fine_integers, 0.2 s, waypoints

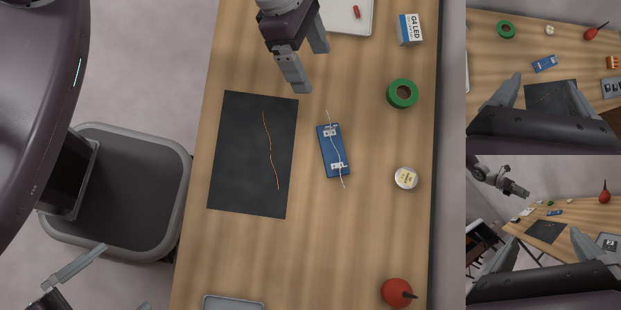R 269 -185 987, 58 79 -22, 76 -62 -21, 94. L 463 203 981, 53 -31 -79, -19 -95 25, 79. Camera 414 -114 1633, -5 22 -97, 97 24 0
26923,-18464,98691,-19034,-7095,-13594,9400,46340,20327,98058,27163,-1524,8277,7902

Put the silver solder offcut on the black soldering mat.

26946,-18450,98684,-19024,-7103,-13599,9400,47899,19157,96686,27004,-3915,8190,7202
